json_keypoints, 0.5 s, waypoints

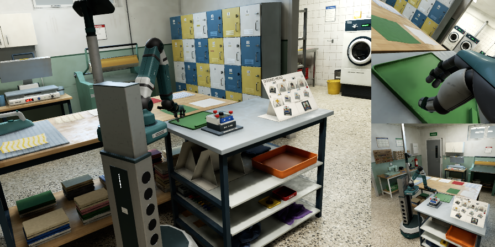R 501 117 53, 34 21 -92, 94 2 35, 30, tips 15 24 125, 23 69 126, 6 70 125. Base. Camera -1038 -1169 624, 74 60 -29, 61 -79 -8
{"arm": {"points": [460.5, 91.9, 162.7, 477.6, 116.1, 43.7, 524.6, 117.2, 61.3], "thumb": [14.9, 24.0, 124.7], "index": [23.3, 68.9, 125.6], "middle": [6.5, 69.7, 125.1]}, "base": [0.0, 0.0, 0.000]}

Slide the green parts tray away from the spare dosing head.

{"arm": {"points": [449.6, 119.0, 134.0, 468.8, 144.7, 15.7, 515.1, 149.4, 34.9], "thumb": [14.5, 23.4, 124.2], "index": [23.3, 68.8, 125.7], "middle": [6.5, 69.5, 125.8]}, "base": [0.1, 0.0, 0.000]}
